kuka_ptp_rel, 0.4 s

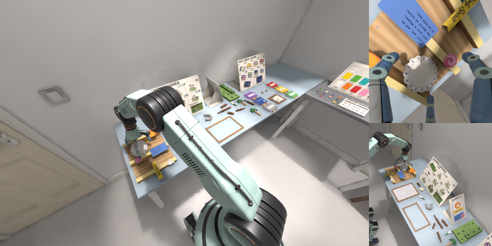R joints -20 50 72 4 62 -91, 518 223 79, -20 4 -98, -32 94 10, 138, tips 0 -77 147, 67 39 146, -67 39 146. Torso joints 289. Base. Camera 40 172 734, 58 -32 -75, -48 -88 0

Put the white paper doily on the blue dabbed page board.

PTP_REL {A1 -1.74, A2 2.32, A3 -0.72, A4 -2.68, A5 -0.59, A6 -9.32}
GRIP(137.8)
